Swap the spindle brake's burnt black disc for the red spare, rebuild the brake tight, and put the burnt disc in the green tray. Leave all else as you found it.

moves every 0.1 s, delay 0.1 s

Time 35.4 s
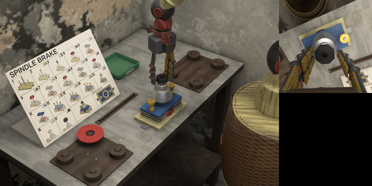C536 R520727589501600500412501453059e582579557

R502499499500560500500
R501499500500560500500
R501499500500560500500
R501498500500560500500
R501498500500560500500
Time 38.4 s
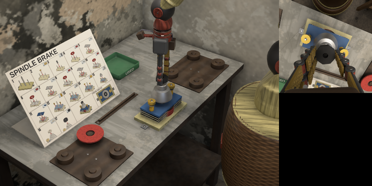C536 R521727589501600500477500403044e582579557

R502499501500440500500
R502499502500440500500
R502499502500439500500
R502499503500439500500
R501499504500439500500
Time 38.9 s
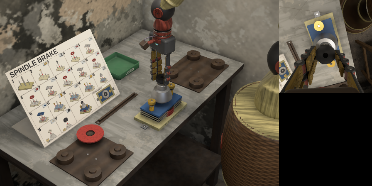C536 R521726588501600500578499438043e582579557

R501499504499439500500
R500499504499439500500
R499499505500439500500
R499499505500439500500
R498499504500439500500
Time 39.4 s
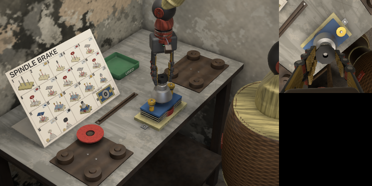C536 R521726588501600499595500532043e583579557

R498499504501439501500
R497499504501439501500
R497499503501439501500
R496499503500439502500
R496499502500439502500
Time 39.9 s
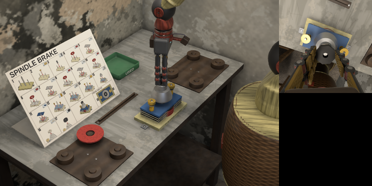C536 R522726589502600500513500599043e582579557

R496499502500440502500
R496499501500440502500
R497499501499439502500
R497499500499439501500
R497498500499439501500
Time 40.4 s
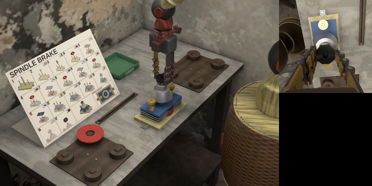C536 R522726589501600500411501546043e582579557

R498498499499439501500
R498499499499439501516
R499499499499439500500
R500499499499447500500
R500499499499487500500
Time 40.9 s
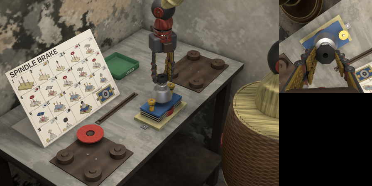C536 R521726589501600501413501450043e583579557

R501498499499531500500
R502498500500553500500
R502498500500557500500
R502499500500557500500
R501499500500557500500
